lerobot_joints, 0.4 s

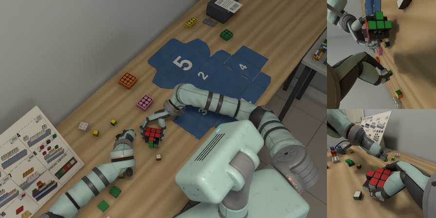R joints 57 35 -42 85 119 -72 23, 493 -1 59, -54 45 -71, 64 77 0, 50, tips 12 9 105, 20 71 105, 6 72 105. L joints 61 53 -62 119 36 -70 27, 549 107 63, 65 28 -71, -40 92 -1, 6, tips 13 -26 104, 13 -52 105, 6 -37 53. Torso joints 185. Base. Camera -49 247 1185, 47 -26 -84, -49 -87 -1
{"right_j1.pos": 56.8, "right_j2.pos": 35.4, "right_j3.pos": -42.0, "right_j4.pos": 85.4, "right_j5.pos": 118.7, "right_j6.pos": -71.7, "right_j7.pos": 22.7, "right_grip.pos": 62, "right_thumb_x.pos": 12.1, "right_thumb_y.pos": 9.0, "right_thumb_z.pos": 104.6, "right_index_x.pos": 20.5, "right_index_y.pos": 71.4, "right_index_z.pos": 105.4, "right_middle_x.pos": 5.9, "right_middle_y.pos": 71.7, "right_middle_z.pos": 105.0, "left_j1.pos": 60.6, "left_j2.pos": 53.1, "left_j3.pos": -61.9, "left_j4.pos": 119.5, "left_j5.pos": 36.2, "left_j6.pos": -69.6, "left_j7.pos": 27.0, "left_grip.pos": 8, "left_thumb_x.pos": 13.0, "left_thumb_y.pos": -25.9, "left_thumb_z.pos": 104.4, "left_index_x.pos": 13.2, "left_index_y.pos": -52.1, "left_index_z.pos": 105.3, "left_middle_x.pos": 5.5, "left_middle_y.pos": -37.5, "left_middle_z.pos": 52.5, "t1.pos": 184.5, "forward.pos": 0.0, "left.pos": 0.0, "turn_left.pos": 0.0}

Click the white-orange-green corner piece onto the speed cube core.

{"right_j1.pos": 55.2, "right_j2.pos": 44.3, "right_j3.pos": -39.0, "right_j4.pos": 92.4, "right_j5.pos": 106.0, "right_j6.pos": -59.3, "right_j7.pos": 39.3, "right_grip.pos": 43, "right_thumb_x.pos": 15.1, "right_thumb_y.pos": 46.0, "right_thumb_z.pos": 93.6, "right_index_x.pos": 18.5, "right_index_y.pos": 51.4, "right_index_z.pos": 102.4, "right_middle_x.pos": 4.7, "right_middle_y.pos": 52.6, "right_middle_z.pos": 101.0, "left_j1.pos": 60.1, "left_j2.pos": 39.9, "left_j3.pos": -63.6, "left_j4.pos": 121.0, "left_j5.pos": 34.7, "left_j6.pos": -85.8, "left_j7.pos": 34.4, "left_grip.pos": 0, "left_thumb_x.pos": 13.9, "left_thumb_y.pos": -36.1, "left_thumb_z.pos": 101.9, "left_index_x.pos": 14.9, "left_index_y.pos": -41.7, "left_index_z.pos": 102.1, "left_middle_x.pos": 5.5, "left_middle_y.pos": -37.0, "left_middle_z.pos": 53.2, "t1.pos": 184.5, "forward.pos": 0.0, "left.pos": -0.1, "turn_left.pos": 0.0}
